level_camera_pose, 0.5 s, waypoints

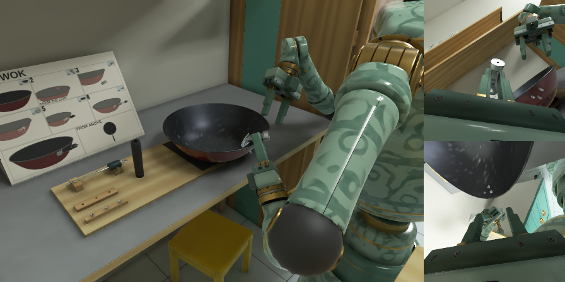R 170 377 794, -34 69 -64, 76 60 25, 48. L 111 377 660, -21 -61 76, 32 69 65, 14. Base. Camera 537, 0 50 87, 100 -1 0
R543594448466569436576560525048 L528594415479439576532569565014 B500500500

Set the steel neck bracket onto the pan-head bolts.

R540590435514578439571535561048 L538607424456428553571508570000
